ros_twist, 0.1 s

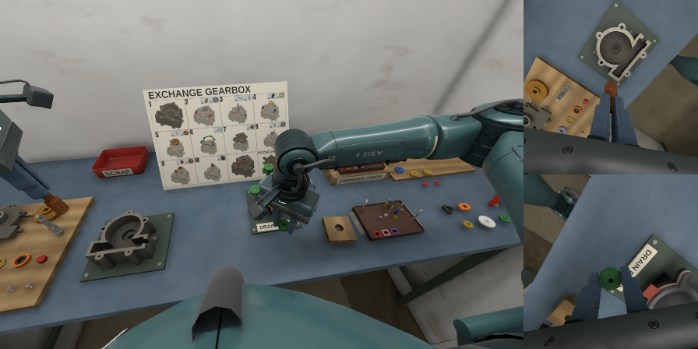R 356 -102 945, -2 0 -100, 65 76 -1, 27. L 392 328 1102, 1 0 -100, -91 -42 -1, 5. Base. Head -9 45. Camera 110 -12 1362, 70 -11 -70, -15 -99 0

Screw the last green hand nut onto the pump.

right_twist: {linear: {x: 0.114, y: -0.052, z: 0.102}, angular: {x: 0.02, y: 0.01, z: 1.42}}
right_gripper: {position: 0.000}
left_twist: {linear: {x: 0.000, y: 0.000, z: 0.000}, angular: {x: 0.00, y: 0.00, z: 0.00}}
left_gripper: {position: 0.000}
cmd_vel: {linear: {x: 0.000, y: 0.000}, angular: {z: 0.00}}
head: {pan: 0.00, tilt: 0.00}
